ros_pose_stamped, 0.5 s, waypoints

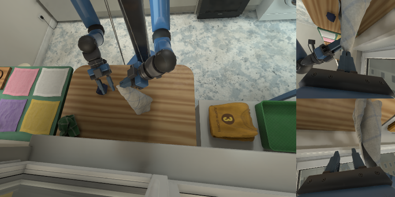R 581 -15 436, 71 29 -64, -38 93 0, 38. L 581 87 509, 14 -81 -57, 98 18 0, 2. Base. Camera 812 276 1028, -31 -14 -94, -8 99 -12
right_pose: {position: {x: 0.5807, y: -0.0146, z: 0.4359}, orientation: {x: -0.174, y: 0.889, z: 0.083, w: 0.416}}
right_gripper: {position: 0.0382}
left_pose: {position: {x: 0.5807, y: 0.0872, z: 0.5094}, orientation: {x: 0.569, y: 0.680, z: -0.298, w: 0.355}}
left_gripper: {position: 0.0019}
base: {forward: 0.0000, left: 0.0000, turn_left: 0.000}

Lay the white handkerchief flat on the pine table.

right_pose: {position: {x: 0.5469, y: -0.0493, z: 0.4380}, orientation: {x: -0.219, y: 0.856, z: 0.117, w: 0.454}}
right_gripper: {position: 0.0442}
left_pose: {position: {x: 0.5804, y: 0.0868, z: 0.5095}, orientation: {x: 0.569, y: 0.680, z: -0.298, w: 0.355}}
left_gripper: {position: 0.0051}
base: {forward: 0.0001, left: 0.0002, turn_left: 0.000}
